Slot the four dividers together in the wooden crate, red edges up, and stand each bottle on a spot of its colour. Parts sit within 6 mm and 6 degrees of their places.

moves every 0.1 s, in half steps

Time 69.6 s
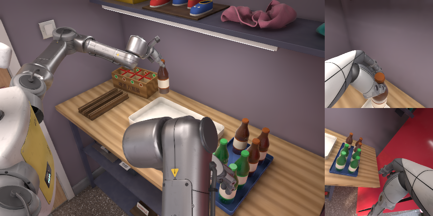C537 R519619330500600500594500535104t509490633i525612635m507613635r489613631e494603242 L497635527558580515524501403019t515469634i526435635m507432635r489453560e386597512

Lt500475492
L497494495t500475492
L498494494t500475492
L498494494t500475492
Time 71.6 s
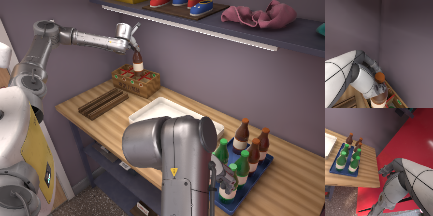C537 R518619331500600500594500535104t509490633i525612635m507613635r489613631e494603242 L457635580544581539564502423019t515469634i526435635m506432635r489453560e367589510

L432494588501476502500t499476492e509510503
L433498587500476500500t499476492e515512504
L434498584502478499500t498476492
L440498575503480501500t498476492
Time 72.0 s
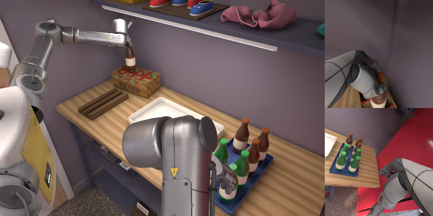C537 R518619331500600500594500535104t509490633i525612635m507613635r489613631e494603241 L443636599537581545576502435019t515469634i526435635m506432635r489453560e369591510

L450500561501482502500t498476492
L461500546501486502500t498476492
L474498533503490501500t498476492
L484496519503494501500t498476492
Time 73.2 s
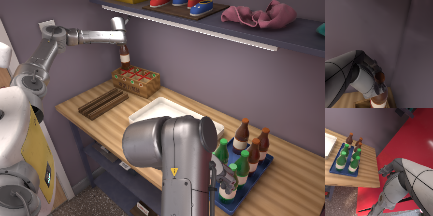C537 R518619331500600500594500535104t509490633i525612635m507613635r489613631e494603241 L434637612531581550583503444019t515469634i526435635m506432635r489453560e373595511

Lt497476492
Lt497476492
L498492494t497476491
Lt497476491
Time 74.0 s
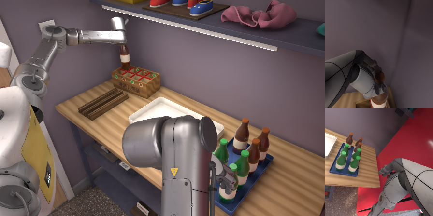C537 R518619331500600500594500535104t509490633i525612635m507613635r489613631e494603241 L434637612531581550583503444019t515469634i526435635m506432635r489453560e373595511

L501500497t497476492
L499508498t497476491
L499516498t497476491
L498518497t497476491
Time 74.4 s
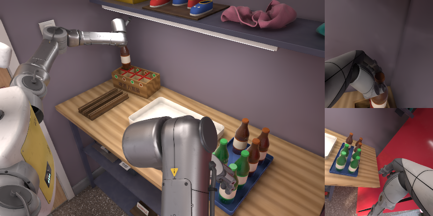C537 R518619330500600500594500535104t509490633i525612635m507613635r489613631e494603241 L434640613531581550583503444019t515469634i526435635m506432635r489453560e374596512

L497520495t496476492
L497520495t496476492i499509497
L497510495t496476492
Lt496476491
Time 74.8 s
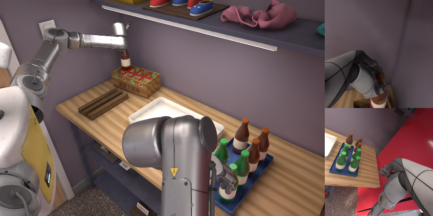C537 R518619331500600500594500535104t509490633i525612635m507613635r489613631e494603241 L434644613531581550583503444019t515469634i526435635m506432635r489453560e374598512

Lt496476491
Lt496476491
L499498496t496476492
L499518496t496476492
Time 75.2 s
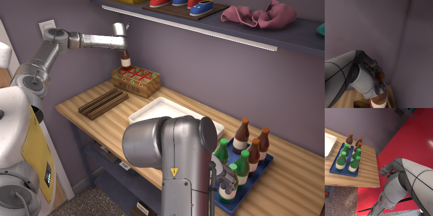C537 R518619330500600500594500535104t509490633i525612635m507613635r489613631e494603241 L434644613531581550583503444019t515468633i526435635m506431635r489453560e374598512

L499544496t496476492
L498564497t496476492e511528502
L498572497t496476492e517530503
L498562497t496476492i498508497
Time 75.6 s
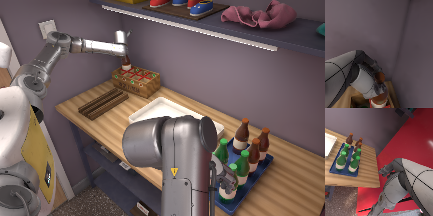C537 R518619331500600500594500535104t509490633i525612635m507613635r489613631e494603241 L434657613531581550583503444019t515469634i526435635m506431635r489453560e376603512

L498544497t496476492
L497526495500500500500t496476491
L498522494t496482494i499506498m500510496
L499512496t499494499i500502500m500503499
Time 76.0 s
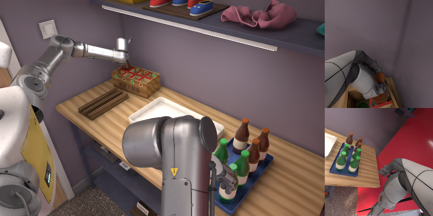C537 R518619331500600500594500535104t509490633i525612635m507613635r489613631e494603241 L434665613531581550583503444019t515469634i526435635m506432635r489453560e377607512

L499508496t500501500i500499500m500499500
hold
L499510498t500501500i500499500m500499500
Li500499500m500499500
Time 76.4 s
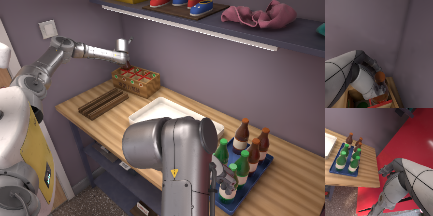C537 R518619330500600500594500535104t509490633i525612635m507613635r489613631e494603242 L435667613531581550583503444023t515471634i526433635m507430635r489453560e378608512

Lt500502500i500497500m500497500
Lt499506500i500491500m500493500r500502503
Lt499508500i499489500m500491500r500503507
L498498497t499507500i499492500m500494500r500503507
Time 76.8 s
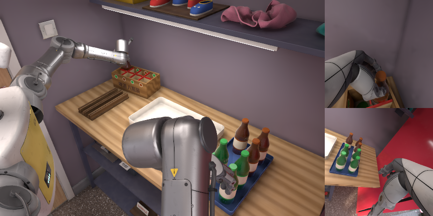C537 R518619330500600500594500535104t509490633i525612635m507613635r489613631e494603242 L435667613531581550583503444033t514475634i526427635m507425635r489454562e378608512

Lt500502500m500498500r500501506
Lt500499500r500501504
L499498498r500500503
Lr500500502
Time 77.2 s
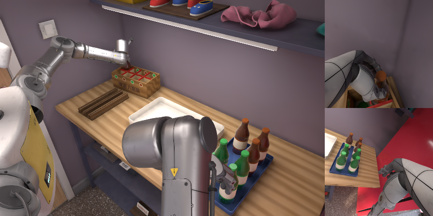C537 R518619330500600500594500535104t509490633i525612635m507613635r489613631e494603242 L434668613531581550583503444041t514478634i525422635m507421635r489457570e378608513

Lt500499500
Lr500500501
hold
L498482497
L498460497
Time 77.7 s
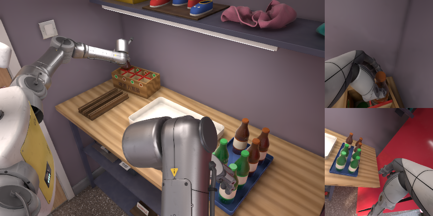C537 R518619330500600500594500535104t509490633i525612635m507613635r489613631e494603242 L434666613531581550583503444040t514477634i525422635m507421635r489456571e378608512

L506442481500504500500
L519440453500510500500
L531452425500514500500
L542470406499518498500
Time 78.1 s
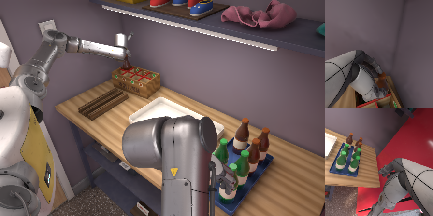C537 R518619330500600500594500535104t509490633i525612635m507613635r489613631e494603241 L439656602534581548579503438040t514477634i525422635m507421635r489456571e372600512

L548484397499522498500m500501500e474464494
L550490396500524500500
L547492395500522500500
L549492394499522498500
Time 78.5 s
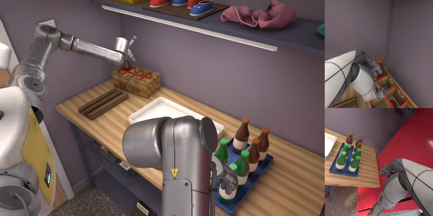C537 R518619330500600500594500535104t509490633i525612635m507613635r489613631e494603242 L450654581541581542568503427039t514477634i525422635m507421635r489456571e366594510

L549492394499524498500
L549492394497524499500
L549494394497522499500
L551494394499522498500
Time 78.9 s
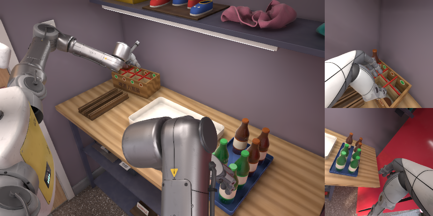C537 R518619330500600500594500535104t509490633i525612635m507613635r489613631e494603242 L460653560548581535556502417039t514477634i525422635m507421635r489456571e365592510

L550496396499524498500
L549496394500524500500e522508504
L549498394499522498500
L551498394499522498500
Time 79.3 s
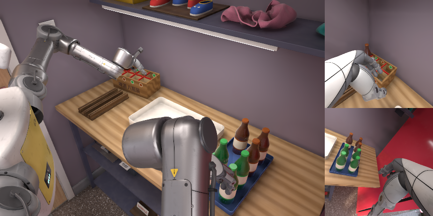C537 R518619330500600500594500535104t509490633i525612635m507613635r489613631e494603242 L469652541553580528544503410039t514477634i525422635m507421635r489456571e368594511

L550498396497522499500
L550498396500524500500
L550498396500524500500
L550498396499522498500e558528504
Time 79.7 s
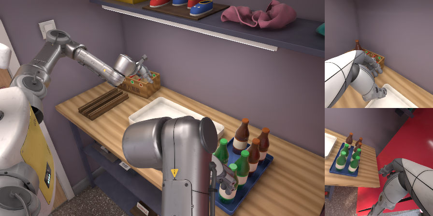C537 R518619330500600500594500535104t509490633i525612635m507613635r489613631e494603242 L481652517557580518527502404039t514477634i525422635m507421635r489456571e376600512

L550498396499522498500
L548500397499522498500
L549500398500522500500
L549498398500522500500e578534493
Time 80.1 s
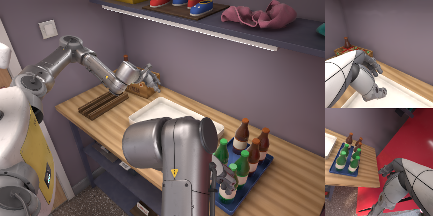C537 R518619330500600500594500535104t509490633i525612635m507613635r489613631e494603242 L492652495559580509512502401039t514477634i525422635m507421635r489456571e389607512

L549498398499522498500e575530490
L548498397499524498500e581530483
L548500397499524498500e579532480
L549500398500522500500e583530477
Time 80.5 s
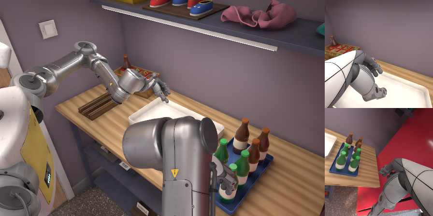C537 R518619330500600500594500535104t509490633i525612635m507613635r489613631e494603242 L503652474560580499496502400039t514477634i525422635m507421635r489456571e405613509

L549500398499522498500e584526471
L549502398500522500500
L549498398499522498500
L548502397499522498500e580522457
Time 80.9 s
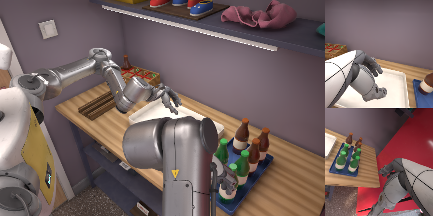C537 R518619330500600500594500535104t509490633i525612635m507613635r489613631e494604242 L513653452560579490481502402039t514477634i525422635m507421635r489456571e423618502

L546502398499522498500e576516455
L547502400499522498500e574512452
L547504400500522500500e571514449
L549502398499522498500e569512445
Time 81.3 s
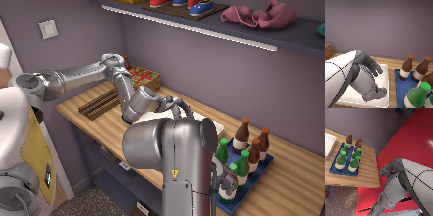C537 R518619330500600500594500535104t509490633i525612635m507613635r489613631e494603242 L524654431557580481466502406039t514477634i525422635m507421635r489456571e439621492

L549502398499522498500e565510443
L549504401499522498500e561508441
L547502402499522498500e557504442
L545504403499522498500e553504439
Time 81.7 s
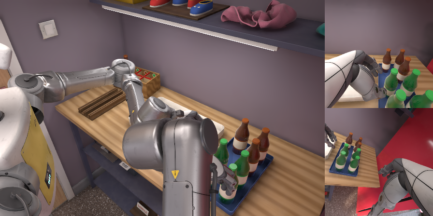C537 R518619330500600500594500535104t509490633i525612635m507613635r489613631e494603242 L534655410554579472452502412039t514477634i525422635m507421635r489456571e452623480

L540502414499520498500e545502445
L531502435499516498500e531502460
L518500463499510498500
L504498488
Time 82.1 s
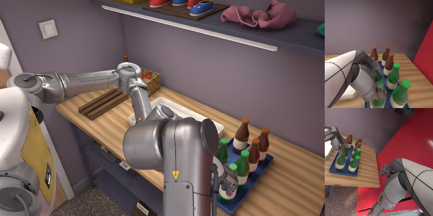C537 R519619330500600500594500535104t509490633i525612635m507613635r489613631e494603242 L541655397552579467444502417039t514477634i525422635m507421635r489456571e459623471

L497498499
hold
hold
hold
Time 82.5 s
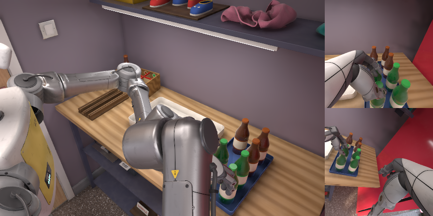C537 R518619330500600500594500535104t509490633i525612635m507613635r489613631e494603242 L540655397552579467444502417039t514477634i525422635m507421635r489456571e459623471

L497498502
L496498505
hold
hold
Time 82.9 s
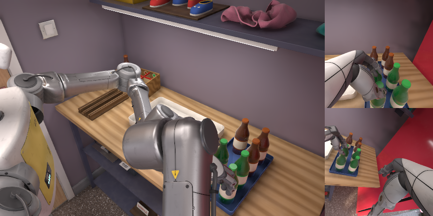C537 R518619330500600500594500535104t509490633i525612635m507613635r489613631e494603242 L540655398552579467444502417039t514477634i525422635m507421635r489456571e459623471

L497498502
hold
L497500502
L498510501
L498524501
L497536499
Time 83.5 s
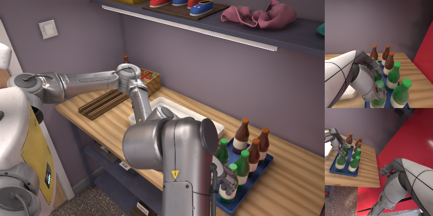C537 R518619330500600500594500535104t509490633i525612635m507613635r489613631e494603242 L540658398552579467444502417039t514477634i525422635m507421635r489456571e459625471

L497540499t500499500i500501500m500501500
L497538499t501496500i500504500m500505500e496520498
L498530501i500505500e499512496
L497516502t501496500i500505500m500505500
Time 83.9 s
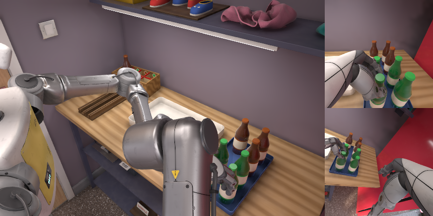C537 R518619330500600500594500535104t509490633i525612635m507613635r489613631e494603242 L541666397552579467444502417033t514474634i525425635m507425635r489456571e458629470

Lt501496500i500505500m500505500
Li500505500m500505500
Lt501497500i500505500m500505500
Lt501497500i500505500m500500499
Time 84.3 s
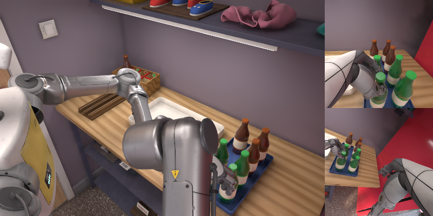C537 R518619330500600500594500535104t509490633i525612635m507613635r489613631e494603242 L540666398552579467444502417024t515471634i525431635m507430636r489456571e458629470

Lt500501500i500505500
Lt500497499i500502499m500503499
Lt501487497i499506498m500508498r500500498
Lt501484496m500509498r500500497
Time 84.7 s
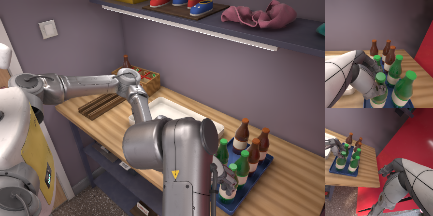C537 R518619330500600500594500535104t509490633i525612635m507613635r489613631e494603242 L540666398552579467444502417022t515470634i526433635m507431635r489456571e458629470

Lt501484496i499507498r500500497
L497496499t501484495i499508497m499509496r500500497
L497482499t501484495r500500497
L497464502t501484495r500500497
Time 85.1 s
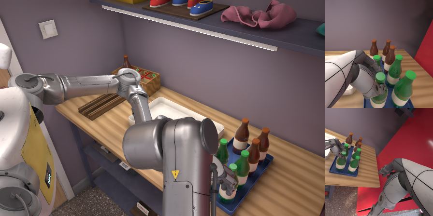C537 R519619330500600500594500535104t509490633i525612635m507613635r489613631e494603242 L540666397552579467444502417020t515469634i526433635m507431635r489456567e458629470

L497438502t502481494i498508497m500510496r500500497
L495418503t502478493i498510497m500511496r500499497e509454503
L491402511500498500500t502476492m500512495r500499497e507442510
L485396525500494500500t502476492r500499497e501436516
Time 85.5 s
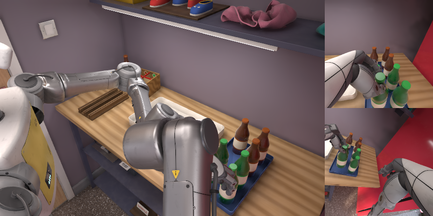C537 R519619330500600500594500535104t509490633i525612635m507613635r489613631e494603242 L540651398552579467444502417020t515469634i525433635m507431635r489455563e459621472

L475404549500490500500t502476492i498511496r500499498e488448528
L464420571500484500500t502477492r500499498e472456544
L455448589500480500500t502477492r500498499e460472552
L450472600500478500500t502476492e451486556
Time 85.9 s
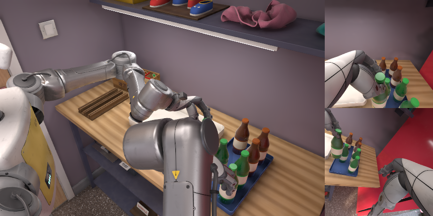C537 R519619330500600500594500535104t509490633i525612635m507613635r489613631e494603242 L534636411555579472453502412020t515469634i525434635m507431635r489454560e454612480

L449488606500476500500t502477492e443496558
L450496607501476502500t502477492e441498555
L449498606501476502500t502476492e437500553
L449498606500476500500t502477492e433496551
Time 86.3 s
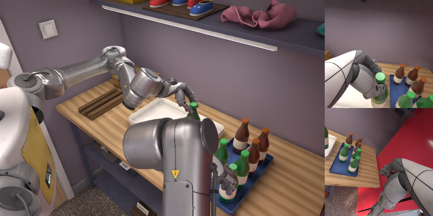C537 R518619330500600500594500535104t509490633i525612635m507613635r489613631e494603241 L526635430558579480466502406020t515469634i525434635m507431635r489453560e442611492

L447498607500476500500t502477492e427490553
L447498607501476502500t502477492e428490547
L449498606501476502500t502477492m499513495e429490541
L450494604500476500500t502477492e422486539
